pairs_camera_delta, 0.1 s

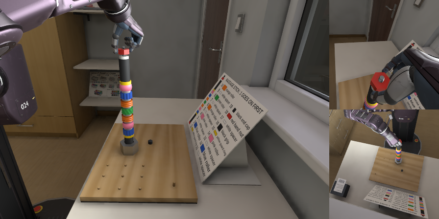R -122 -181 582, -33 70 63, 69 -27 67, 26, tips 12 13 104, 13 66 106, 5 36 62, -8 34 55, -18 33 50. Base. Camera 472, 2 -91 -41

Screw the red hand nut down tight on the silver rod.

position x=+1 y=+0 z=+2 rotation rx=+1.0 ry=-20.2 rz=-8.7 grip=-7 thumb thumb_x=+1 thumb_y=+5 thumb_z=+1 index index_x=+0 index_y=-5 index_z=+0 middle middle_x=+0 middle_y=+0 middle_z=+0 ring ring_x=+0 ring_y=+0 ring_z=+0 little little_x=+0 little_y=+0 little_z=+0 | base forward=+0 left=+0 turn_left=+0.0
